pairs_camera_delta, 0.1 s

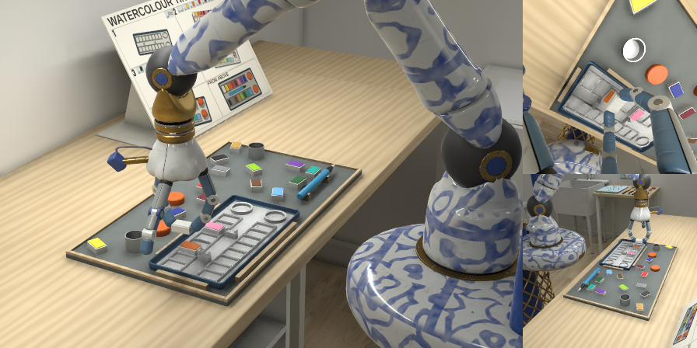R -128 78 1367, 1 90 43, 35 -40 85, 91, tips 0 -112 126, 22 12 147, -22 11 146. Base. Camera 716, 0 -91 -42

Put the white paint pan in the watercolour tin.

position x=-11 y=+24 z=-29 rotation rx=+0.0 ry=+3.0 rz=+1.7 grip=-15 thumb thumb_x=+0 thumb_y=+0 thumb_z=+0 index index_x=-7 index_y=-1 index_z=-2 middle middle_x=+7 middle_y=-1 middle_z=-2 | base forward=+0 left=+0 turn_left=+0.0
